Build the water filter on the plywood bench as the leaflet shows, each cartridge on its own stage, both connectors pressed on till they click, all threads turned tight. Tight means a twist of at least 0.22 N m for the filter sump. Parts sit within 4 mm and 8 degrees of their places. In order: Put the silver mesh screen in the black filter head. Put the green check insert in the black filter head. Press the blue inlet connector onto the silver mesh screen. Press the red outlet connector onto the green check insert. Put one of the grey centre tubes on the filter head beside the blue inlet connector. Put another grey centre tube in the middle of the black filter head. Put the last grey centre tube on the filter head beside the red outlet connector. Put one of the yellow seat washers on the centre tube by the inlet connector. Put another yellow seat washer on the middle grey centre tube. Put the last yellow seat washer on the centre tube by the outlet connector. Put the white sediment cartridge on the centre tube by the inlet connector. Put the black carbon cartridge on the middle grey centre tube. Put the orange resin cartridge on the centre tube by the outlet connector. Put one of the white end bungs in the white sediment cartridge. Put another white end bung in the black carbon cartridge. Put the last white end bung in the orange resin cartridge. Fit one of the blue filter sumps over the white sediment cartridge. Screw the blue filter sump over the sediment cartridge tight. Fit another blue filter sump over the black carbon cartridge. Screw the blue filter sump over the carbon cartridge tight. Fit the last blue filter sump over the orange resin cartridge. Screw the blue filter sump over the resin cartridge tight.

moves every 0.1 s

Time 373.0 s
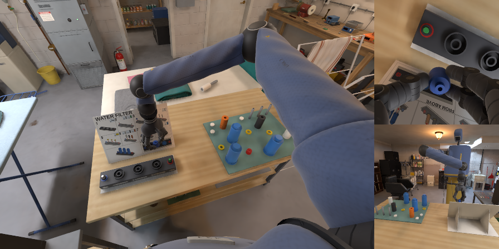C548 R457676374500600500421500438021t500479676i515522678m485523678e558549385 E491548

R446501474500497501500e447504497
R446500474500498501500
R446498474500498500500
R446501473500497500500
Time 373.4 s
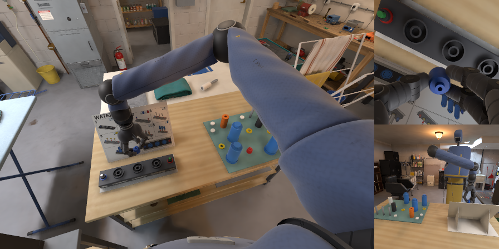C548 R436674365500600500424500436021t500479676i515522678m485523678e534548383 E491548

R447501474e447503489
R446501474500498501500e441487484
R447501474501497501500t500524490m500479492e443487481
R446503473501497501500
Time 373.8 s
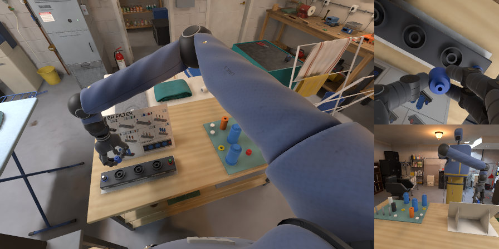C548 R410679352500600500426500432021t500479676i515522678m485523678e509549376 E491548

R447505474500498501500
R452508478500498501500
R459517479
R472522485501499501500
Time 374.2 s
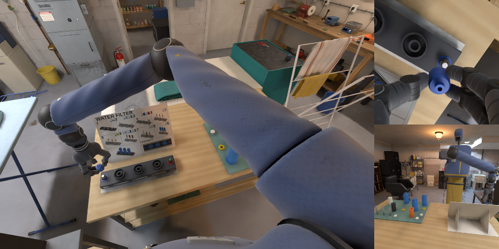C548 R390684343500600499428500431021t500479676i515522678m485523678e489555366 E491548

R485523491501499501500e484524491
R494517497e493520496
R500510499
R502502500
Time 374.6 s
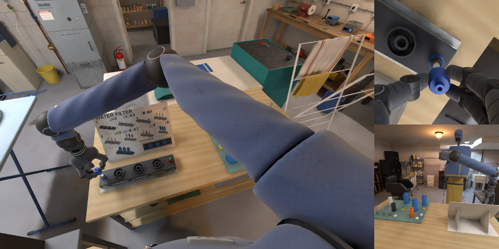C548 R388689342500600500429500430021t500479676i515522678m485523678e485560363 E491548

R502501499
hold
hold
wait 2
R501499500
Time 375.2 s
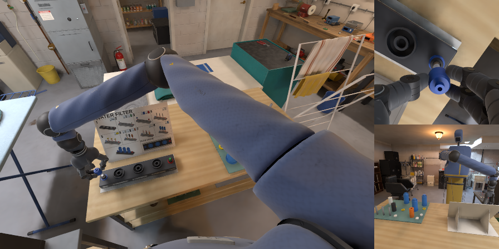C548 R388689342499600500429500430021t500479676i515522678m485523678e485560364 E491548

R502499500500500499500
hold
R501499499
hold
hold
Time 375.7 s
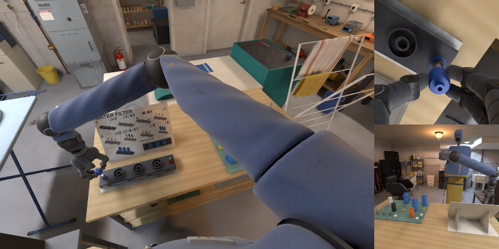C548 R388689342500600500429500430021t500479676i515522678m485523678e485560363 E491548

R504505497499500502500
R506511496499500503500
R505512497
R503510497
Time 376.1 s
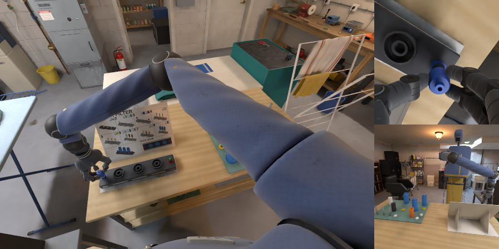C548 R390694341498600499429498430021t500479676i515522678m485523678e487564365 E491548

R501508498500500501500
R499506499
R500505499
R501506499
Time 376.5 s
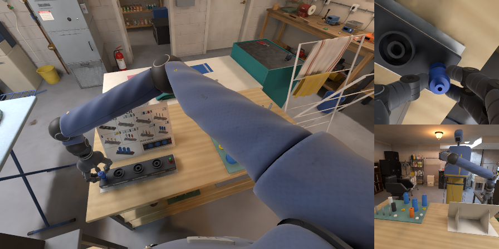C548 R390697341497600499429497430021t500479676i515522678m485523678e488566365 E491548

R501506499
R500506499
R500506499
R501507499
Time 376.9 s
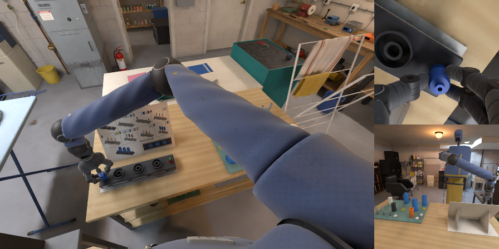C548 R390700341497600499429497430021t500479676i515522678m485523677e488569364 E491548

R501508499
R501508499
R501510499
R501511499e500514498
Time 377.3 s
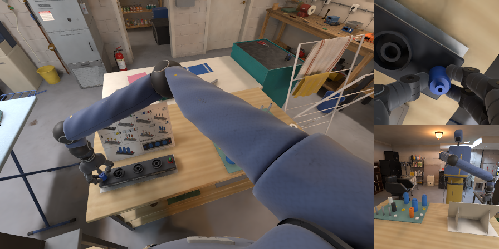C548 R389702341497600499428497430021t500479676i515522677m485523677e487570364 E491548

R501509499t500525488m500481493e502513499
hold
hold
hold
R500506499500500499500t500519493i500484495m500485496
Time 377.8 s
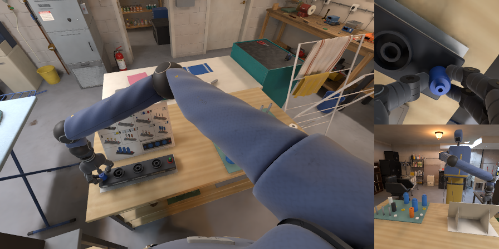C548 R389702341496600499429496430021t500479675i515522677m485523677e488572365 E491548

R500504499t500507498i500494499m500495499
R501503499t500499500i500501500m500501500
R501501499t500498500i500502500m500502500
R501499499t500497500i500503500m500503500
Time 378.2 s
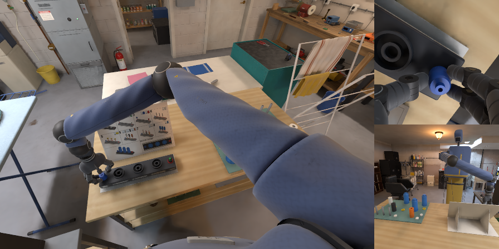C548 R390702341497600498429497430025t500477675i515524678m485525677e488572364 E491548

R500498498t500496500i500503500m500504500
Rt500491500i500508500m500508500
Rt500492501i500508500
R501498499t500494501i500505500m500504500
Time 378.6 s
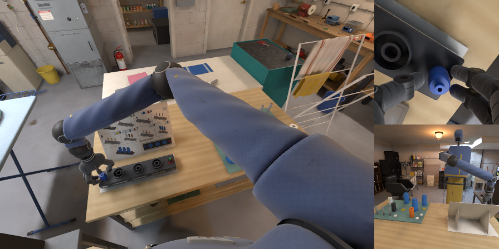C548 R390702341497600498429497430040t500469676i515531678m485532678e488571364 E491548

hold
R500497499
R500492499t500499500
R501484499
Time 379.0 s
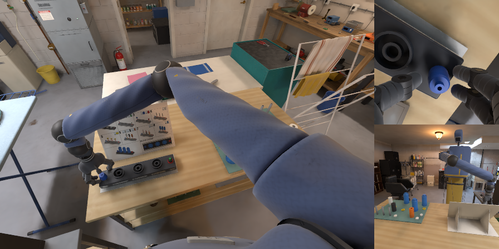C548 R390700341497600499429497430044t500467676i515533678m485533678e488570364 E491548

R506475500
R512468502500501500500
R524467505500502500500
R536470507500502500500e534479519
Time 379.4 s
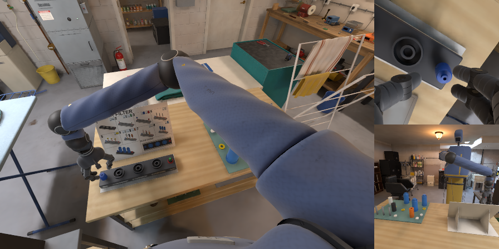C548 R395688342497600499428497431044t500466676i515533678m485533678e495563369 E491548

R545476509500503499500e541483520
R550483510499504499500e544489519
R552489510499504499500e548491518
R552493510499503499500
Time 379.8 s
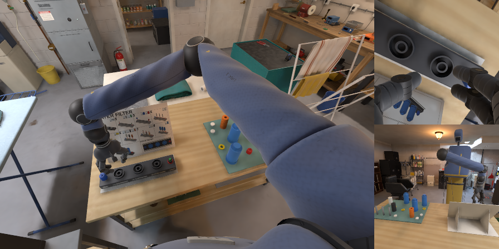C548 R416681347497600499424497435044t500466676i515533678m485533678e515557378 E491548

R553495510499503499500
R553493511500504499500
R553494511500504499500e548492510
R552495511499504498500
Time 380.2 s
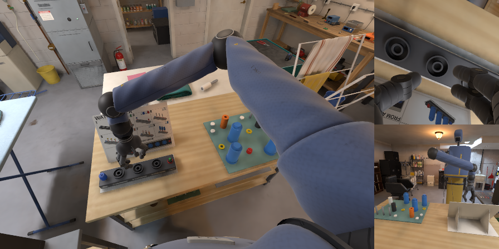C548 R439678352497600500421497439044t500466676i515533678m485533678e537553383 E491548

R551494510499504499500
R550494510500503499500
R552494510500503499500e552493502
R550494510500504499500e552491499
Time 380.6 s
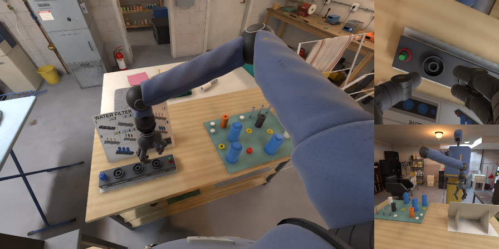C548 R462676357497600499417497444044t500466676i515533678m485533678e560551385 E491548

R551494511500504499500e552493496
R552495510499504499500e554495494
R550493510500504499500
R551494510500504499500
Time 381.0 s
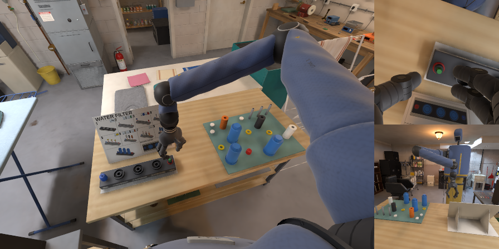C548 R485675362498600499414498449044t500466676i515533678m485533678e584550383 E491548

R552496510500503499500
R551493511500503499500e554492483
R551493510500504499500e553491481
R551493510500504499500e554494478
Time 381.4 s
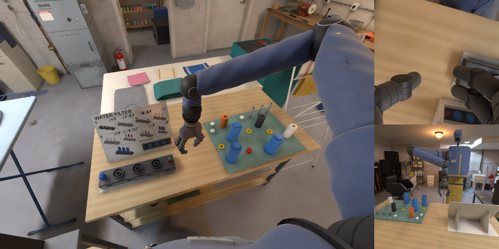C548 R508671367498600499411498454044t500466676i515533678m485533678e608544376 E491548

R551492510500504499500e553494476
R552495510500504499500e550497474
R551494510500503499500e549496472
R551494510500503499500e547497470
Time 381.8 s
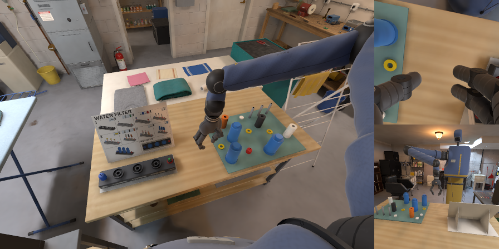C548 R531669373498600500409498459044t500466676i515533678m485533678e631542364 E491548

R551493510500504499500e546498468
R551493510500504499500e543499467
R550494510500504499500e540498467
R551495510500504499500
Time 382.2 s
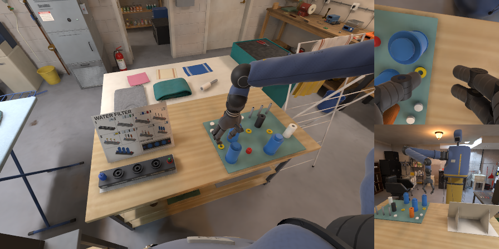C548 R554667378499600499407498464044t500466676i515533678m485533678e650541350 E491548

R551496510500504499500
R552498510501504499500
R552502511501504499500e530504466
R550508510500503499500e524504471
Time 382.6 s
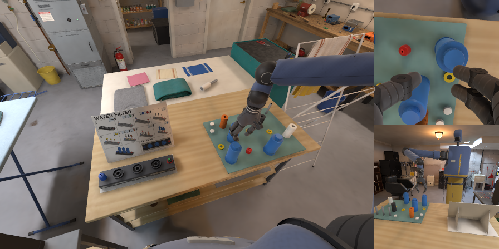C548 R577667383499600500405499470044t500466676i515533678m485533678e665542334 E491548

R547515509500503499500
R543523508501503499500
R535533506501503499500
R524540505501502499500
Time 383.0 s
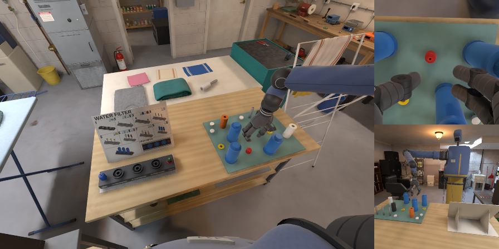C548 R594675387499600500404499473044t500466676i515533678m485533678e672547326 E491548

R514543502e498514503
R505539500e494511508
R499529499e495510507
R497517498e497509504
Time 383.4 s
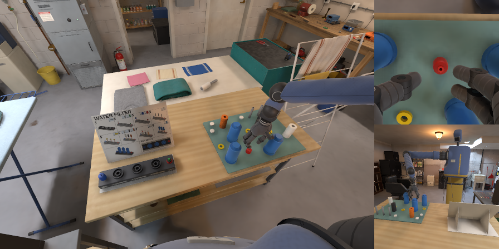C548 R600694388500600499403500475044t500466676i515533678m485533678e670552328 E491548

R499508498e499506501
hold
hold
hold
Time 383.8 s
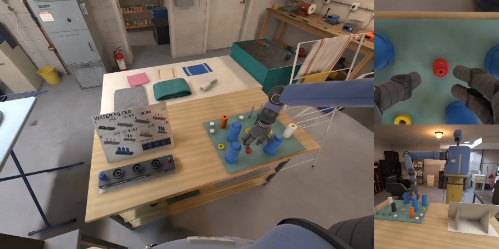C548 R600697388500600500403500475044t500466676i515533678m485533678e670553329 E491548

R498498499
hold
R498498499
R497498498
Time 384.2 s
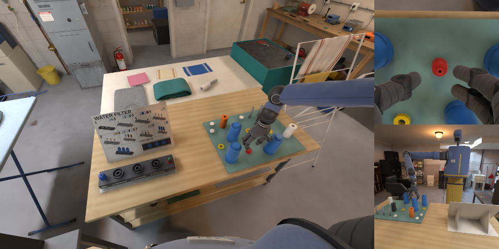C548 R599697388500600500403500475044t500466676i515533678m485533678e670553329 E491548

R497498498
hold
R499498499
hold
R499499499
R499504498
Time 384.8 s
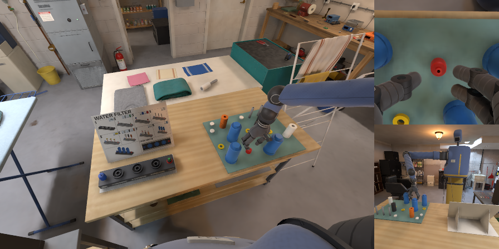C548 R599697388500600500403500475044t500466676i515533678m485533678e670553329 E491548

R498511498
R498518498
R499522497
R499521498
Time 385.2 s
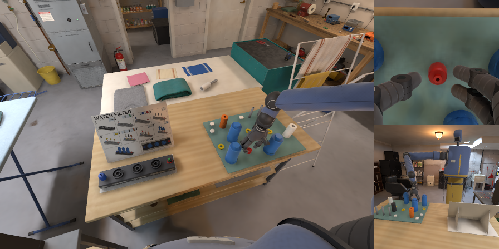C548 R599705388500600500403500475044t500466676i515533678m485533678e668557331 E491548

R499516499
R499511499
R499507498
hold
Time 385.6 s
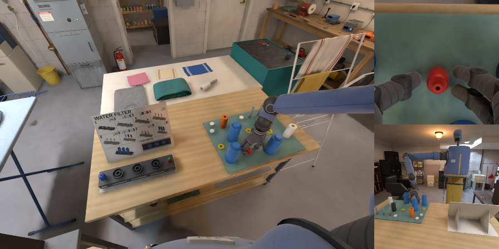C548 R598711388500600500403500474044t500466676i515533678m485533678e667560333 E491548

hold
R500498499
hold
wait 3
R500499499
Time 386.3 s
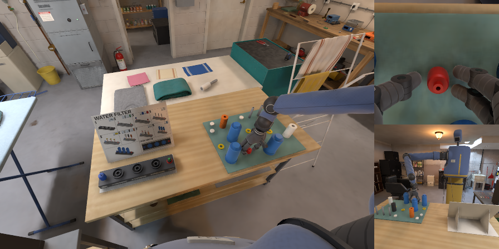C548 R599711388500600500403500475044t500466676i515533678m485533678e667560332 E491548

hold
hold
hold
Rt500505500i500496500m500496500
hold
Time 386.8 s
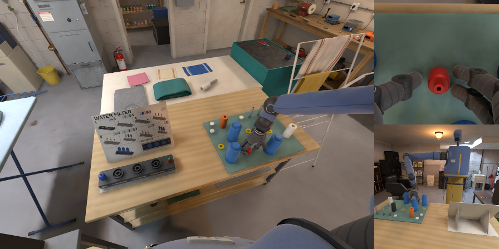C548 R599711388500600500403500475043t500467676i515532678m485532678e667560332 E491548

Rt500505500i500496500
Rt500505500i500496500m500496500
Rt500505500i500496500
Rt500505500i500496500m500496500
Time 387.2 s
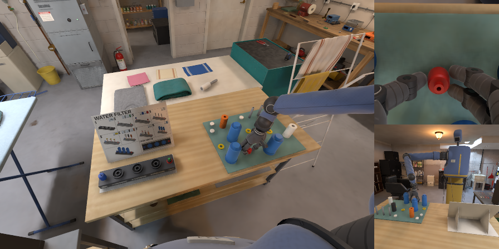C548 R599711388500600500403500475031t500474676i515527678m485528677e667560332 E491548

Rt500505500i500496500m500496500
Rt500505500i500496500
Rt500499500i500501500m500500501
Rt500509496i500493498m500494498
Rt500519492i500486495m500486495
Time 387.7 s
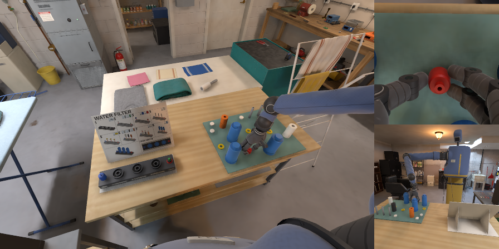C548 R599711388500600500403500475027t500476677i515525678m485526678e667560332 E491548

Rt500526488i500479493m500480493
R499495498i500480493
R499489498t500524489m500480493e500495500
R499479499e504490496
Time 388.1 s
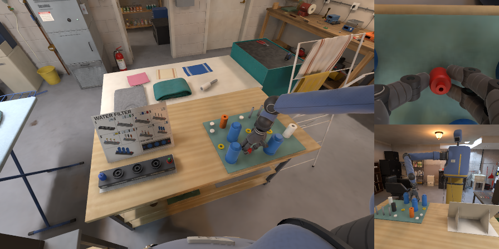C548 R599709387500600500403500475022t500480675i515523677m485524677e667559332 E491548

R499466499e506486493
R499456499
R497448499
R491445498
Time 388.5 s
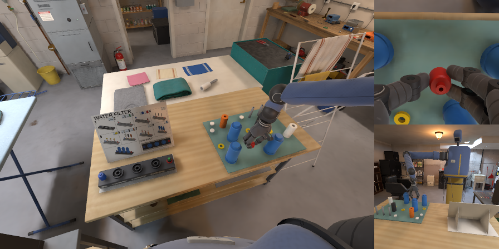C548 R598691388499600501403500475022t500480675i515523677m485524677e671551327 E491548

R484447496e500482499
R474451496e493482508
R463458495e487485516
R455467493e481490523
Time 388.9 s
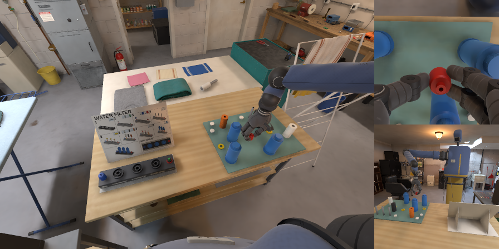C548 R588671386500600501403500475022t500480675i515523677m485524677e670544329 E491548

R449475492e476490529
R447485492e473491532
R445491492e469494534
R444496491e466498535
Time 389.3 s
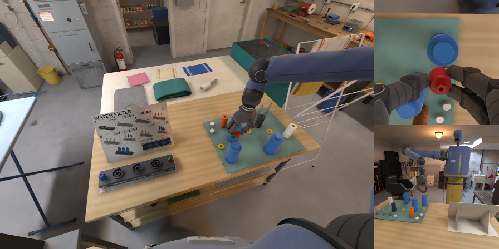C548 R569664383500600501403500475022t500480675i515523677m485524677e657540343 E491548

R445499491e462500535
R444502491e461502534
R445505491e460505532
R445507490e458507531
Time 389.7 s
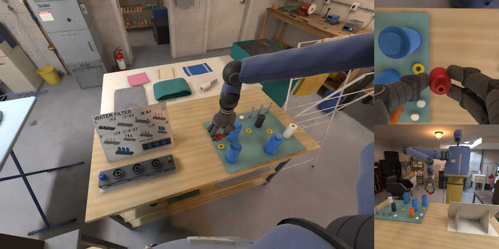C548 R542665379501600500403501475022t500480675i515523677m485524677e639540359 E491548

R445508490e457509529
R445508491e456509527
R445508491e452508526
R445508491e450509524
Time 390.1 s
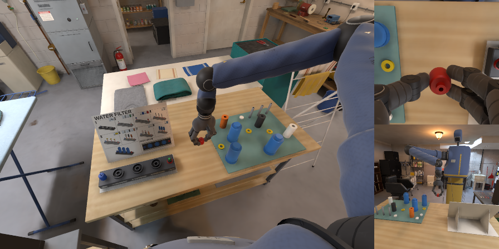C548 R518670375500600500403500475022t500480675i515523677m485524677e616543372 E491548

R446509490e453513520
R446509490e451512518
R447508492e451512515
R447513492e451514514
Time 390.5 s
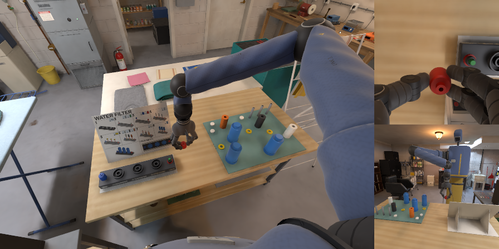C548 R494673372500600500403500475022t500480675i515523677m485524677e592546381 E491548

R453523490e453522511
R461523494
R476528494
R487522497t500523490i500480492m500479492
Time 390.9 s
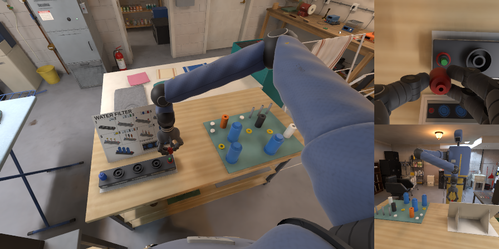C548 R479683369501600500403501475022t500480675i515523677m485524677e575555384 E491548

R496516498
R499507499
hold
hold
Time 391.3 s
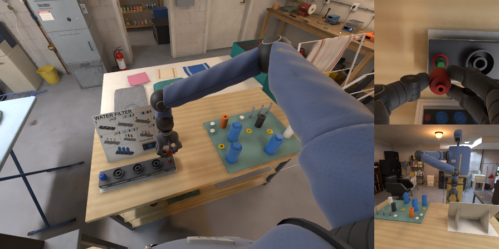C548 R477689369500600500403500475022t500480675i515523677m485524677e574559384 E491548

hold
R500504495500501502500
R501509491500501503500
R501510492
